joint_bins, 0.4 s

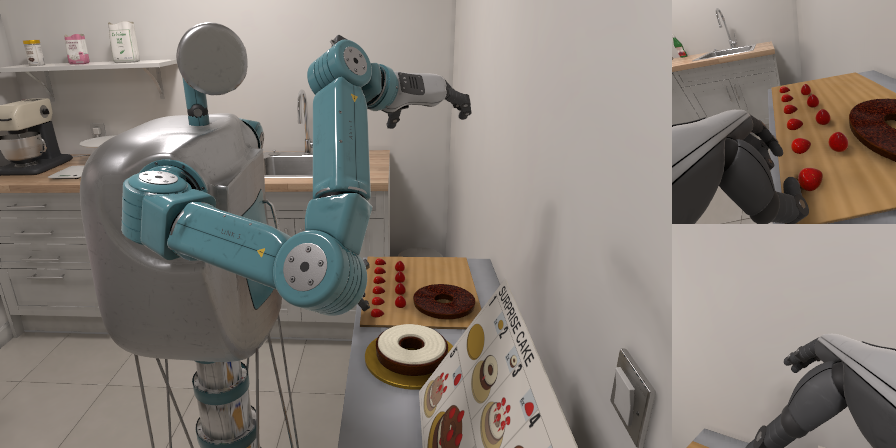R joints 80 31 -30 121 63 -86 86, 446 -57 560, 15 77 -62, 98 -3 20, 96, tips 15 -12 123, 21 106 124, 4 106 125. L joints -9 0 -33 114 -56 -105 130, 326 209 46, 52 11 -85, 20 -98 -1, 19, tips 17 -23 107, 17 -71 108, 6 -44 74. Torso joints 443. Base. Camera 381 -948 716, -10 93 -37, 100 9 -4

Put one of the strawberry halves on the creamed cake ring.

128 128 128 128 128 128 128 255 128 128 128 128 128 128 128 128 128 136 129 136 99 139 151 139 52 128 128 128 128 128 128 128 128 128 128 128 128 128
